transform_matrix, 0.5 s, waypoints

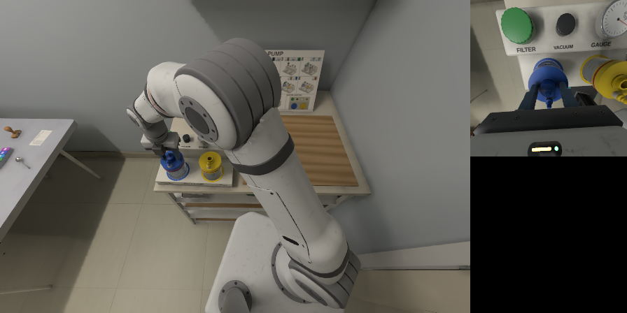R 244 529 149, 0 -1 -100, 33 -95 0, 45. Base. Head 20 57. Camera -11 174 717, 51 19 -84, 35 -94 0
matrix: 0.945 0.326 -0.002 0.244 0.326 -0.945 -0.006 0.529 -0.004 0.004 -1.000 0.149; gripper: 0.045
base: 0.000 0.000 0.000
head: 0.352 1.002

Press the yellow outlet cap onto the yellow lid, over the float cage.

matrix: 0.947 0.320 -0.006 0.264 0.320 -0.947 0.000 0.511 -0.006 -0.002 -1.000 0.198
base: 0.000 0.000 -0.001
